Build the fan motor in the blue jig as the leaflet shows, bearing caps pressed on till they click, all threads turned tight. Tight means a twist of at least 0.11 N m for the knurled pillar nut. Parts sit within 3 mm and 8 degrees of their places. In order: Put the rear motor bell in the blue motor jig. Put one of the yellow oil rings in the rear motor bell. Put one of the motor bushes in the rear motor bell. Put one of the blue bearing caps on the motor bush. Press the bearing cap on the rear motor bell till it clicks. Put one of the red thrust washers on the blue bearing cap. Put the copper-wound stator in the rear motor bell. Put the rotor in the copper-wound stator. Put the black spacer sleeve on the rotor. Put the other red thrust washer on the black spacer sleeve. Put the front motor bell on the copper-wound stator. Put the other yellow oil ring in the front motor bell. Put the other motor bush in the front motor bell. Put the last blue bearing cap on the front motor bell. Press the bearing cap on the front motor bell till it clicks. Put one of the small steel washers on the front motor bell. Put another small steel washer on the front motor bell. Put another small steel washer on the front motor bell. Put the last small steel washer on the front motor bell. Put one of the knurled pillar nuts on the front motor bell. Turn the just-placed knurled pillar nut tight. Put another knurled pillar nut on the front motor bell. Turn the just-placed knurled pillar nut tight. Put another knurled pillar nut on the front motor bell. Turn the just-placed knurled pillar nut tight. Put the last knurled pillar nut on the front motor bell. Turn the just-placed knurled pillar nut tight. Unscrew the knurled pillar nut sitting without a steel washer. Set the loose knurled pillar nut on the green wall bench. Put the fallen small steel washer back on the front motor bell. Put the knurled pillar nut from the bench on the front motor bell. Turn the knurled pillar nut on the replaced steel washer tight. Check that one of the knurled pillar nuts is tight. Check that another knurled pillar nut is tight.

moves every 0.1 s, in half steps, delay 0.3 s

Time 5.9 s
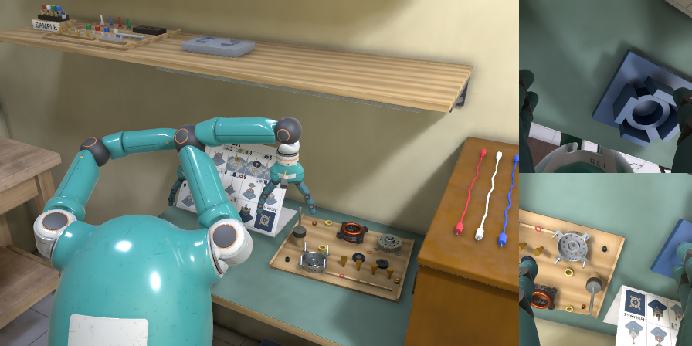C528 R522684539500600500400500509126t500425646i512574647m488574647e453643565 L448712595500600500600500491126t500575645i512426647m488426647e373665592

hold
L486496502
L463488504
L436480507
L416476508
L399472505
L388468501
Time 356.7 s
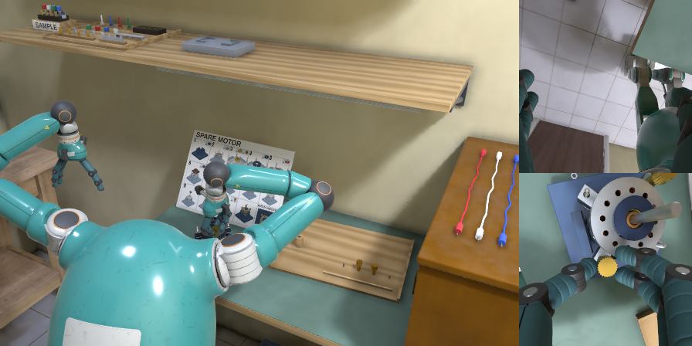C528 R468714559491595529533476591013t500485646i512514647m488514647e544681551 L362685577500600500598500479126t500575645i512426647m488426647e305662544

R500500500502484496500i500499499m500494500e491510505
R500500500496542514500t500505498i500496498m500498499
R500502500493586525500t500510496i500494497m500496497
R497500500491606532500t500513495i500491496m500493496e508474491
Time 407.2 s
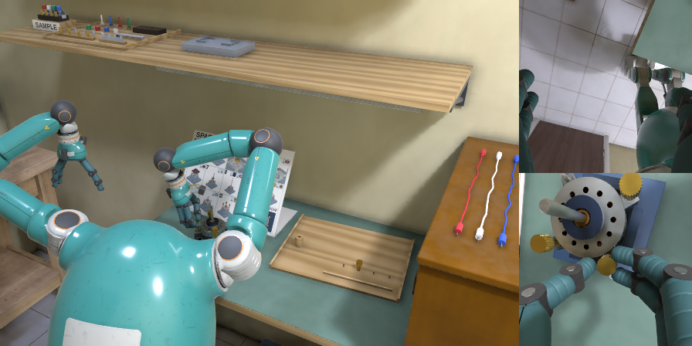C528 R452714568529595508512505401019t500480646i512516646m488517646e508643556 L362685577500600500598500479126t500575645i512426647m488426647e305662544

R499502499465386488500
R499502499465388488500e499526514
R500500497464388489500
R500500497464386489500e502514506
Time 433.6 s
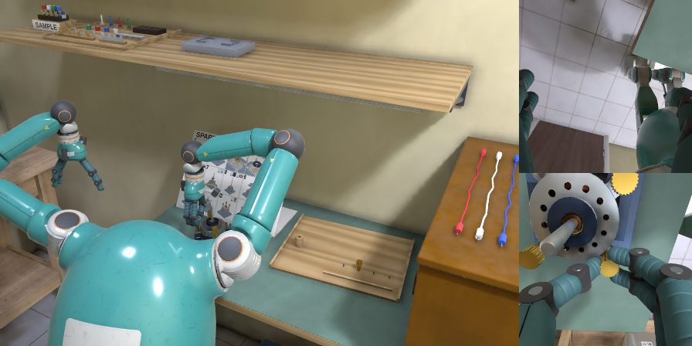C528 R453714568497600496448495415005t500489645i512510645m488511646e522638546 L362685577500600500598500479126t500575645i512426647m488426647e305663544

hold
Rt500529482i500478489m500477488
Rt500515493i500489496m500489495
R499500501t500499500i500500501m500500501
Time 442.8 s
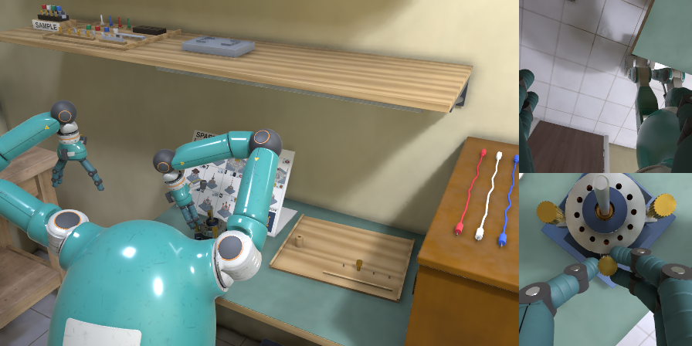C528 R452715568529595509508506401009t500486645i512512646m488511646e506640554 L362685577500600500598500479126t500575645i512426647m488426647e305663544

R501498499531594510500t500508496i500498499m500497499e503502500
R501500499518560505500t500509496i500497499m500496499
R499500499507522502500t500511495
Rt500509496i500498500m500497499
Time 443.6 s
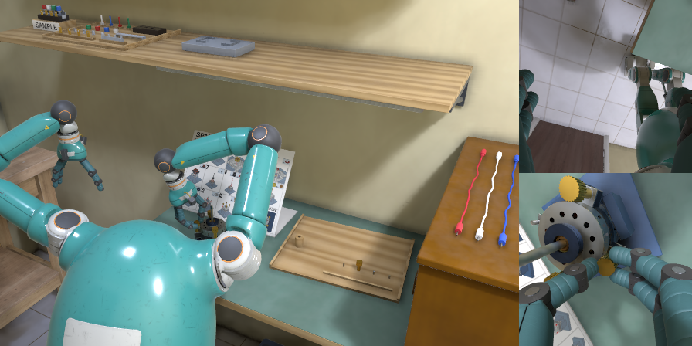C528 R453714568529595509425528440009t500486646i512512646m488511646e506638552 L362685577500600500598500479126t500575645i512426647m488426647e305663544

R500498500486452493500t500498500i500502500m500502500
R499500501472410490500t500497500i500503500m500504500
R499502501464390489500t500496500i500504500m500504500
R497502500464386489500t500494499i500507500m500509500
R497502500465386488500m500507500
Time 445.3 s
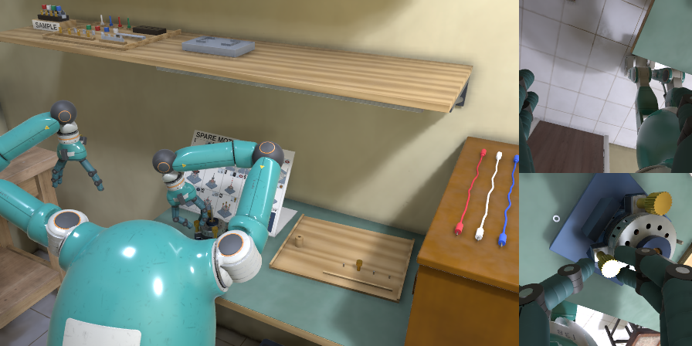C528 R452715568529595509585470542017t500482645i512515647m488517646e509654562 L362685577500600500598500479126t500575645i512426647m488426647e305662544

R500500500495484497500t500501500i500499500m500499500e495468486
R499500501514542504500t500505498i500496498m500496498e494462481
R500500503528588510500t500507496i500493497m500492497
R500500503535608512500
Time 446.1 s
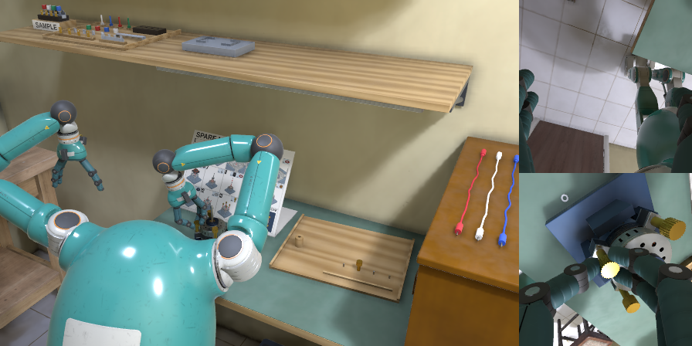C528 R452715568529595509590469529008t500487645i512510646m488514646e507645557 L362685577500600500598500479126t500575645i512426647m488426647e305663544

R501498501532604512500e494470481
R501498501513566521500
R504496502494524529500t500507497
R505498503487504533500t500508497i500493497m500492498
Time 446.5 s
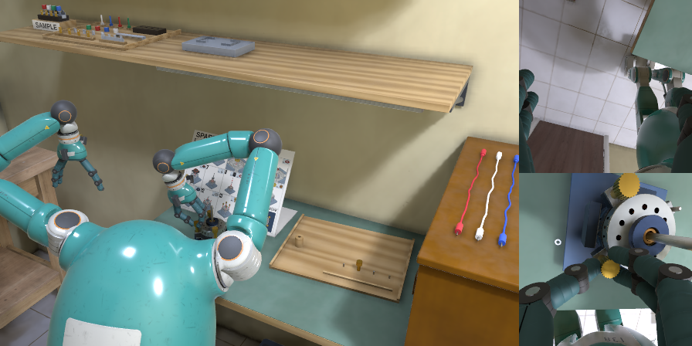C528 R452715568529595508583479448008t500487645i512510647m488513646e506639554 L362685578500600500598500479126t500575645i512426647m488426647e305663544

R504498502485500532500t500507497i500495497m500493498
R501498501492500521500t500506498i500496498m500494498
hold
hold
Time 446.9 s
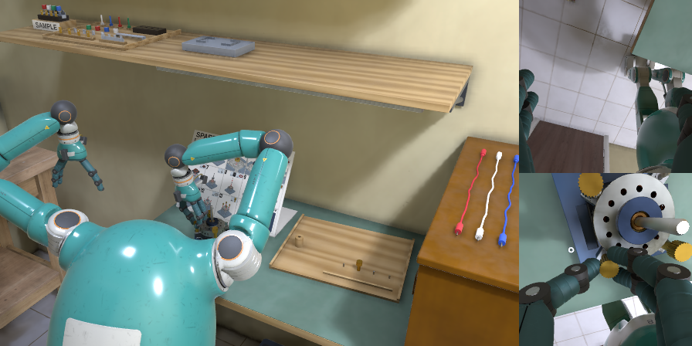C528 R452714568507600499580494440007t500487645i512509646m488513646e519644552 L362685577500600500598500479126t500575645i512426647m488426647e305662544

R499502501500504500500t500509496i500495498m500492497
R499504501500514500500t500516492i500488495m500486494
R500504503500540500500t500525486i500481491m500478490
R500504503500568500500t500529482i500478488m500474487e496484490
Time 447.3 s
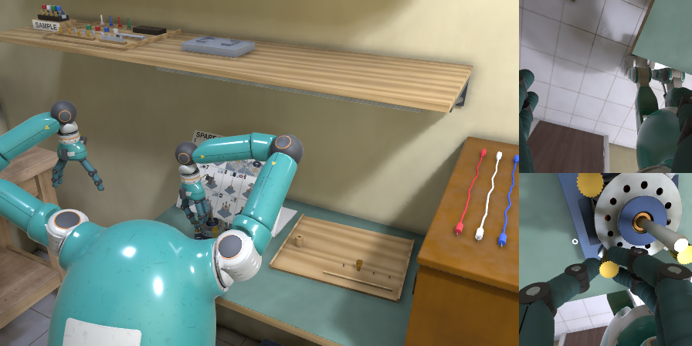C528 R452714568504600498579496439007t500488645i512510646m488514647e521645552 L362685577500600500598500479126t500575645i512426647m488426647e305662544

R501502501501582501500
R501502501501584501500i500478489
R501502501501584501500t500527483
R501502501501584501500m500474487e498478483
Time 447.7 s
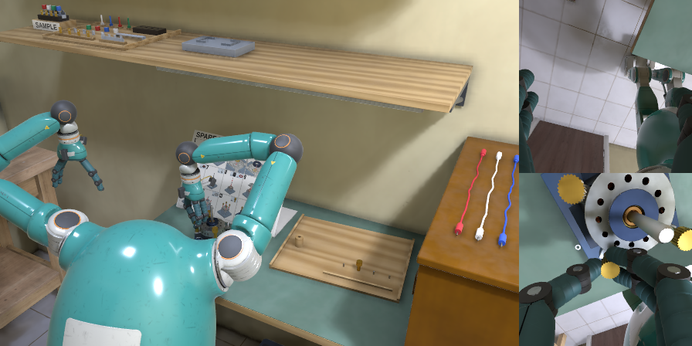C528 R452715568503600496553495415004t500490644i512508645m488513646e521642550 L362685577500600500598500479126t500575645i512426647m488426647e305663544

R501502501501584501500
R501502501501586501500e507496493
R501502501501584501500
R500502503501578501500e510506499
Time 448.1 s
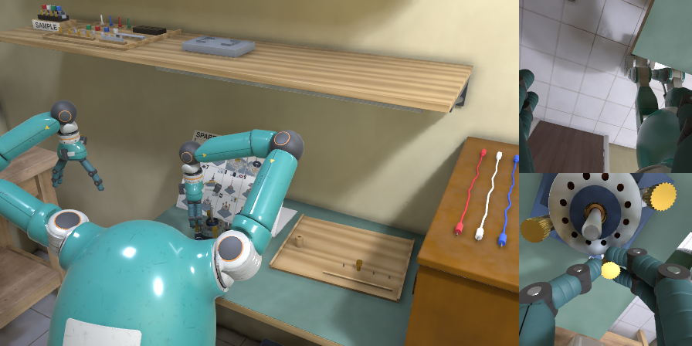C528 R453715568499600495486495401004t500490644i512508645m488513646e521638546 L362685577500600500598500479126t500575645i512426647m488426647e305663544

R500502503500550500500
hold
R497502503501504499500
hold
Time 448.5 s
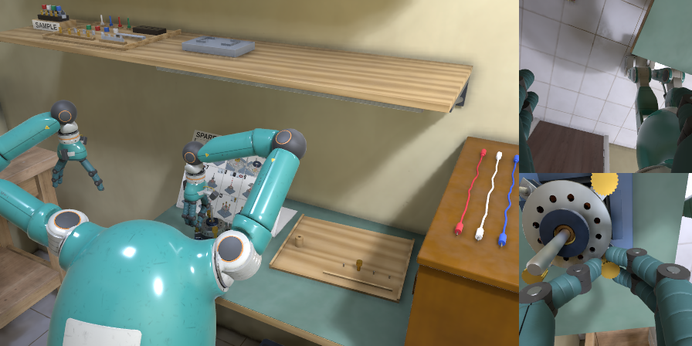C528 R454715568497600496439495421004t500490644i512508645m488513646e523639546 L362685577500600500598500479126t500575645i512426647m488426647e305663544

hold
hold
R498498504t500519490i500486494m500482492
R496494504t500505498i500497499m500496499
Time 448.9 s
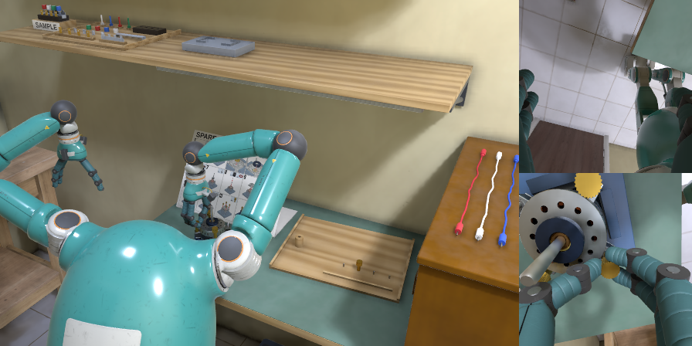C528 R454715568497600496438495422004t500490644i512508645m488513646e523639546 L362685577500600500598500479126t500575645i512426647m488426647e305663544

Rt500499500i500501500m500501500
R496496504501492501500t500498500i500502500m500502500
R496496504501456501500t500498499i500503499m500503499
R496498504500416500500t500496500i500507500m500505500
R496500504500396497500t500491500i500510500m500508500
R494500502500392497500t500492501i500511500m500505500
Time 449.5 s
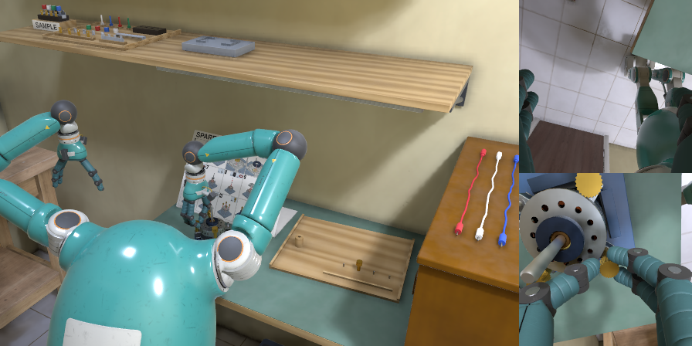C528 R453714568497600496449495414011t500486645i512512646m488516646e523640547 L362685577500600500598500479126t500575645i512426647m488426647e305663544

R496500498499392499500m500502500
R499500499499392499500i500502500e496522517
R499500499499392499500
R496500498500400500500t500504500i500498500m500496500
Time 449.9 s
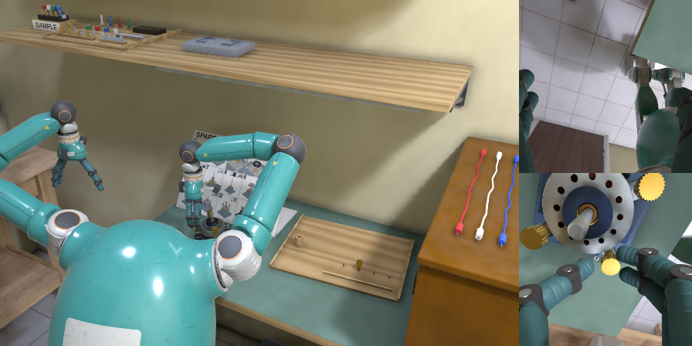C528 R452714569501600496515496401026t500478645i512522646m488522646e523646552 L362685577500600500598500479126t500575645i512426647m488426647e305663544

R497502497500438500500i500497501
Rt500504500i500497501m500496500
R500500500t500504500i500496500m500496500
Rt500504500i500495500m500496500
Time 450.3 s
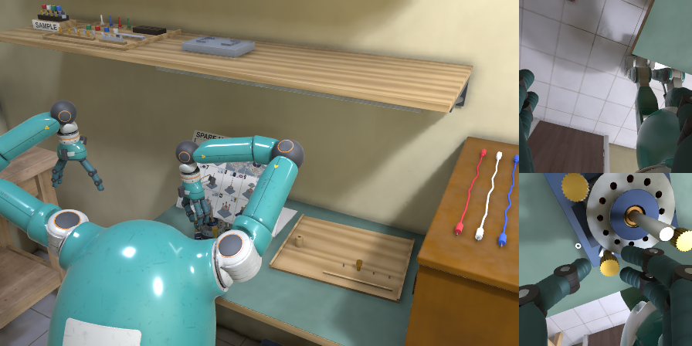C528 R452714569503600498578496437025t500479645i512522646m488520646e522650555 L362685577500600500598500479126t500575645i512426647m488426647e305663544

Rt500504500i500495500m500496500
Rt500504500i500495500m500495500
Rt500504500i500495500m500501500
Rt500504500i500495500m500501500
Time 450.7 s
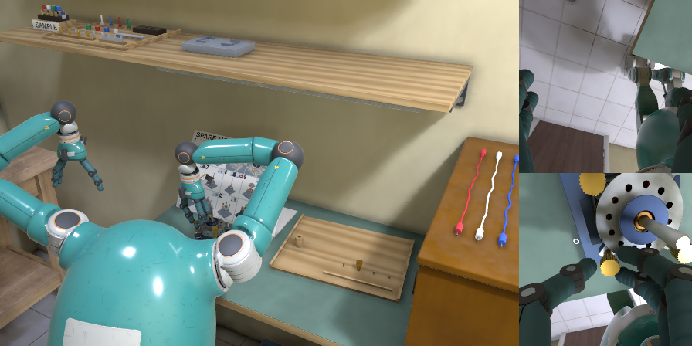C528 R452714569504600498580496440015t500484645i512517647m488516647e522650555 L362685577500600500598500479126t500575645i512426647m488426647e305663544

Rt500504498i500496498m500495498
Rt500514493i500489495m500485495
Rt500521488i500483491m500479491
Rm500481492
Rt500521489i500485494
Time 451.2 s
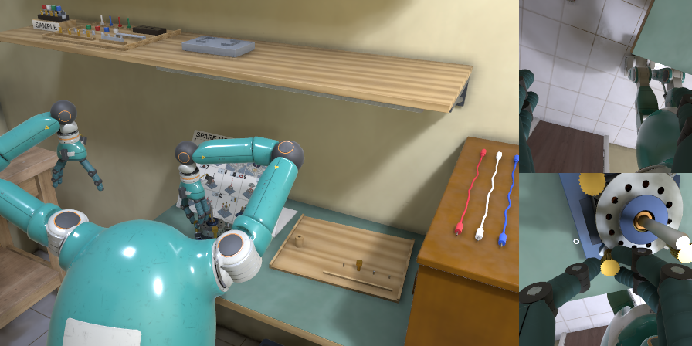C528 R452714569504600498580496440008t500489645i512513646m488514646e522650555 L362685577500600500598500479126t500575645i512426647m488426647e305663544

Rt500520489
hold
Rm500481492
hold
R500502500500504500500
R500504500500514500500
R501504501500540500500e499488493
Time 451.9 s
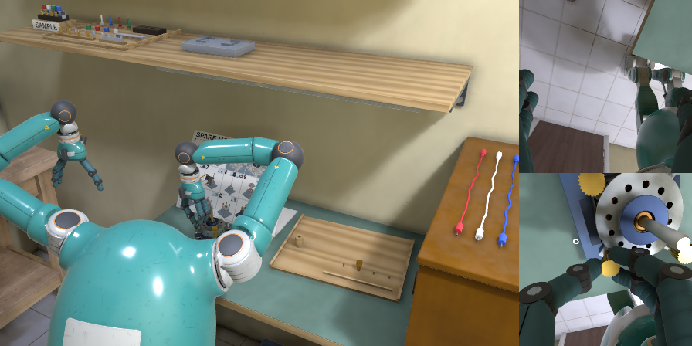C528 R452714569504600498580496440005t500489644i512511646m488513646e522650555 L362685577500600500598500479126t500575645i512426647m488426647e305663544

R501504501500568500500t500523487i500483492m500479490
R501504501501580501500t500526485i500481491m500477489
R501504501501584501500t500528482i500479489m500474487
R501502501501586501500e504480486
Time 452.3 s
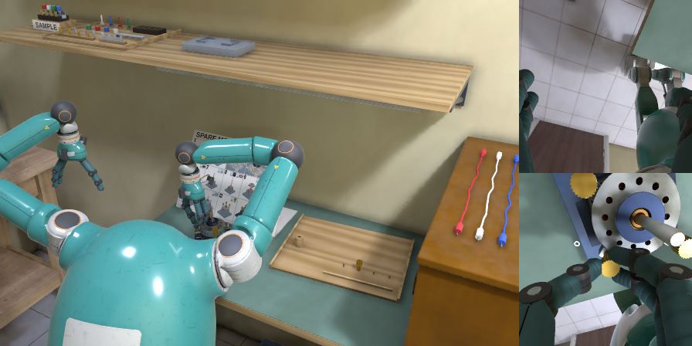C528 R452714569503600497566495425005t500490644i512511646m488513646e522648554 L362685577500600500598500479126t500575645i512426647m488426647e305663544

R501502501501586501500
R501502501501584501500
R501502501501584501500e501478483
R500502500501584501500
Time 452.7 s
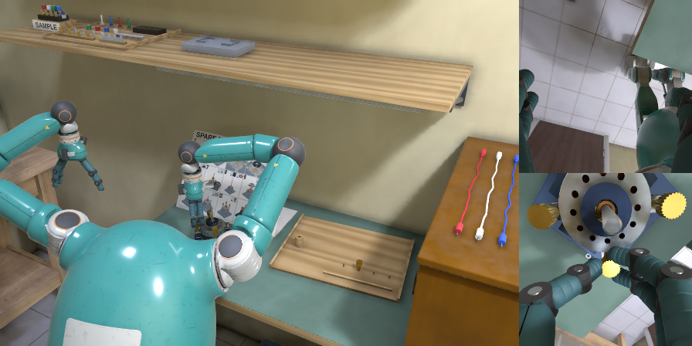C528 R453714569500600496502496400005t500490644i512510645m488513646e523645551 L362685577500600500598500479126t500575645i512426647m488426647e305663544

R500502500501578501500
R499502501501550501500
R499502501500520500500
hold
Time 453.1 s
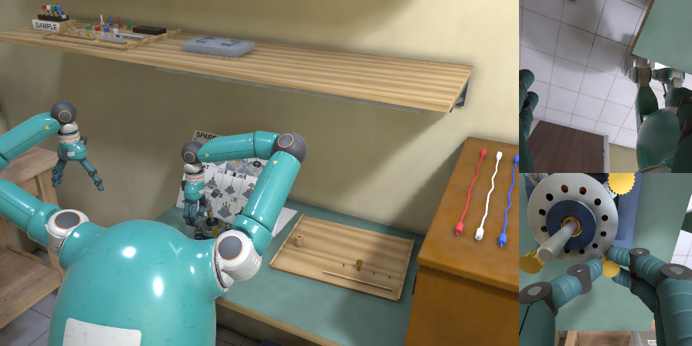C528 R453714569498600496451495413005t500490644i512510645m488512646e524640547 L362685577500600500598500479126t500575645i512426647m488426647e305663544

R497502503
hold
Rt500519490i500486494m500483492
R496500501t500505498i500497499m500496499
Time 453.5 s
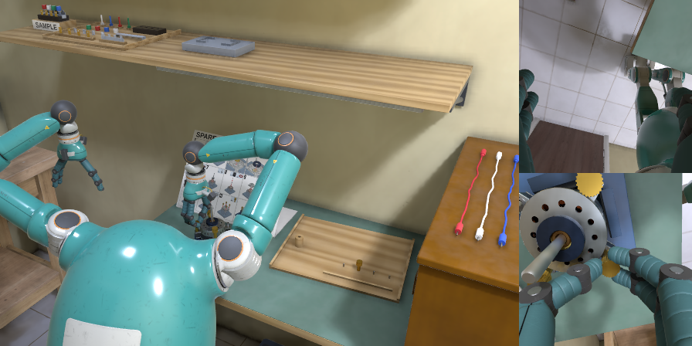C528 R453714568497600496438495422005t500490644i512510645m488513646e524640547 L362685577500600500598500479126t500575645i512426647m488426647e305663544

R496498501t500499500i500501500m500501500
Rt500498500i500502500m500502500
Rt500498500i500503500m500503500
Rt500495500i500506500m500505500
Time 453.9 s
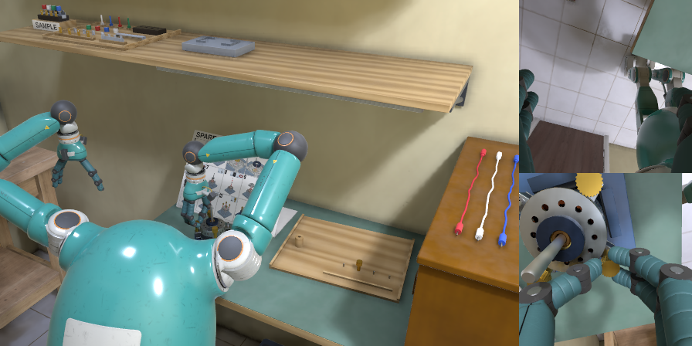C528 R453714568497600496438495422008t500488645i512512646m488514646e523640547 L362685577500600500598500479126t500575645i512426647m488426647e305663544

Rt500491500i500508500m500507500
Ri500509500m500505500
Rt500495501i500505501
Ri500501501
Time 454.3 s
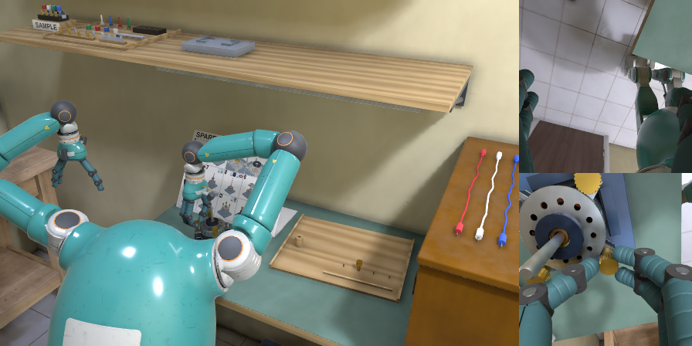C528 R453714569497600496438495422022t500481645i512519646m488520646e523640547 L362685577500600500598500479126t500575645i512426647m488426647e305663544

R501500499
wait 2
R496502498507500483500
R493502498514500464500e432482520
R489500496517500456500e420494531
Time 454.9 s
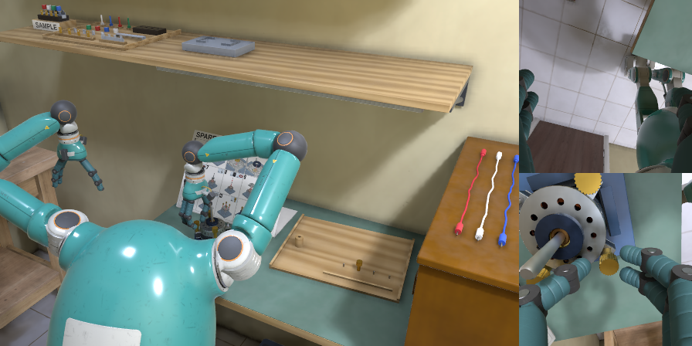C528 R453714568497600496438495422027t500477646i512521647m488521646e523640547 L362685577500600500598500479126t500575645i512426647m488426647e305663544

R492500497517500459500e423496525
R496500498512500474500
R500500500
hold
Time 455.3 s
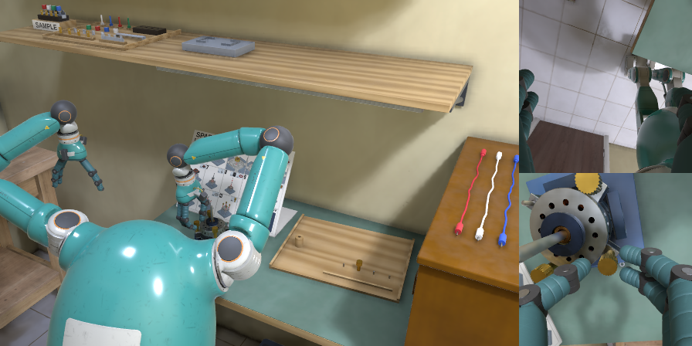C528 R452714568526596507441522423027t500477646i512521647m488521646e508637552 L362685577500600500598500479126t500575645i512426647m488426647e305663544

hold
hold
R499500499496492498500
R499500499485454495500
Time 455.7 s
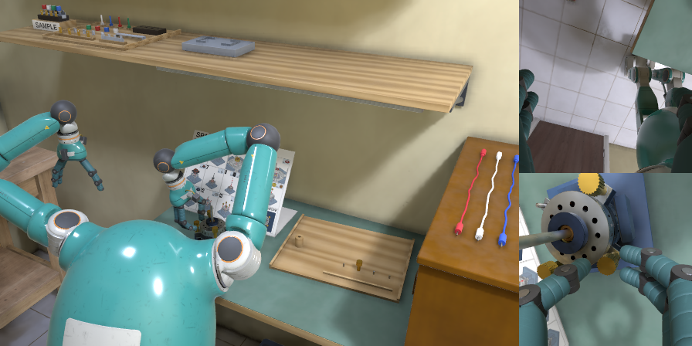C528 R453714568529595509441525423027t500477646i512521647m488521646e506637552 L362685577500600500598500479126t500575645i512426647m488426647e305663544

R499502501474414491500
R499502501467396489500
R499500501465392488500
R497500500467392489500e506526516
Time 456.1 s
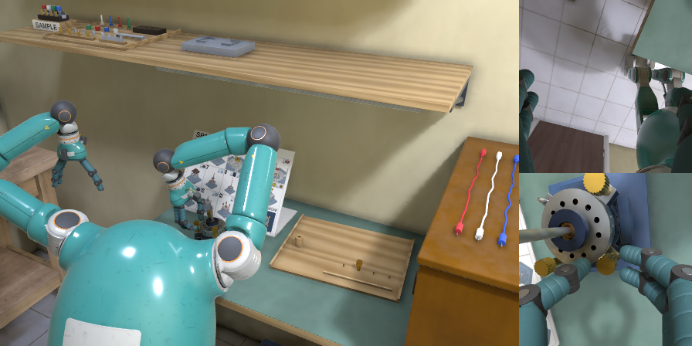C528 R452714568529595509462520410027t500477646i512521647m488521646e506640554 L362685577500600500598500479126t500575645i512426647m488426647e305663544

R499502499467394489500t500505500i500496500m500496500
R499502499467394489500i500495500m500495500
R499502499465392488500t500505500i500495500
R499500499465392488500t500505500i500495500m500495500e501524513
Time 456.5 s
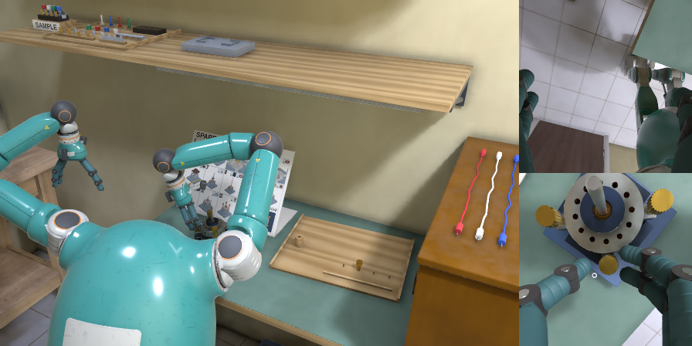C528 R452714568529595509540497408027t500478646i512521647m488521646e508646558 L362685577500600500598500479126t500575645i512426647m488426647e305662544

R499500499467392489500t500505500i500495500m500495500e500506503
R500500497465390491500t500505500i500494500m500495500e501500499
R500500497468400491500t500505500i500499500m500499500
R500500500481438493500t500503499i500497499m500499500
